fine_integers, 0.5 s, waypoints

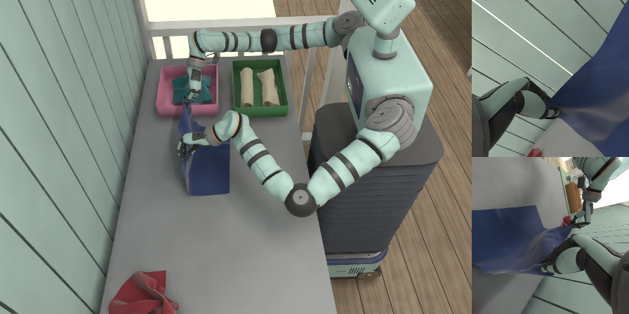R 644 -100 189, 44 0 -90, -13 99 -6, 0, tips 12 34 106, 17 42 105, 2 42 106. L 642 153 177, 39 10 -92, -92 4 -39, 0, tips 12 -33 106, 16 -40 105, 3 -40 106. Base. Camera 483 920 1067, 0 -65 -76, -100 2 -2
64355,-9961,18883,-1886,26849,-416,0,1167,3410,10573,1726,4208,10540,221,4217,10606,64212,15295,17742,-19353,19812,-2940,0,1184,-3309,10554,1556,-4045,10480,319,-4031,10568,0,0,0

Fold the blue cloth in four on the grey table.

68025,-9952,16009,-1848,26247,-574,0,1409,5075,9999,1648,3176,10103,324,3691,10347,67915,15281,14897,-19535,19211,-3534,0,1429,-4913,9986,1667,-3113,10023,394,-3543,10330,6,-13,0
